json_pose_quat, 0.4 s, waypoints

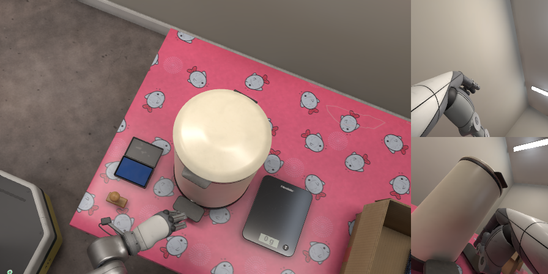R 278 -758 149, 53 -45 -72, 54 -47 70, 0, tips 22 48 87, 19 52 135, 6 48 80, -11 43 71. L 614 23 768, 4 -98 17, -95 -9 -30, 104, tips 9 10 133, 25 -112 135, 7 -113 135, -11 -113 131. Camera 68 -841 1451, 33 8 -94, 38 -92 6
{"right": {"position": [0.278, -0.758, 0.149], "rotation": [0.342, 0.842, 0.386, 0.157], "gripper": 0.000, "thumb": [0.022, 0.048, 0.087], "index": [0.019, 0.052, 0.135], "middle": [0.006, 0.048, 0.080], "ring": [-0.011, 0.043, 0.071]}, "left": {"position": [0.614, 0.023, 0.768], "rotation": [0.438, 0.390, -0.512, 0.628], "gripper": 0.104, "thumb": [0.009, 0.010, 0.133], "index": [0.025, -0.112, 0.135], "middle": [0.007, -0.113, 0.135], "ring": [-0.011, -0.113, 0.131]}}

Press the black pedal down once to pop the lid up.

{"right": {"position": [0.293, -0.761, 0.124], "rotation": [0.330, 0.847, 0.389, 0.151], "index": [0.019, 0.052, 0.134]}, "left": {"position": [0.613, 0.023, 0.768]}}
